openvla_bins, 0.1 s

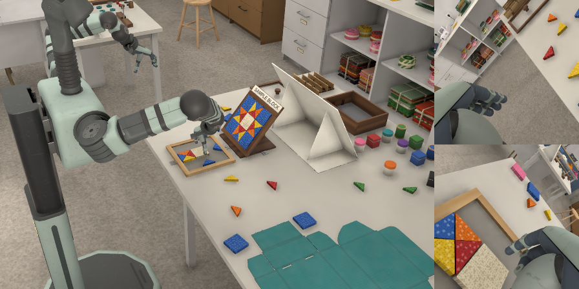R -64 8 1790, 0 83 56, -44 -51 74, 46, tips 13 -1 105, 13 79 106, 5 36 62, -8 34 55. L -309 -333 2004, -1 82 57, -79 34 -51, 81, tips 13 10 103, 18 -89 104, 3 -89 105, -11 -90 102. Base. Camera 1929, 0 -82 -57

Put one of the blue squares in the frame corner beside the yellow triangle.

139 132 116 128 128 128 151 128 128 128 128 129 128 128 128 128 128 128 128 128 128 128 128 128 128 255 128 128 128 128 128 128 128 128 128 128 128 128 128 128 128
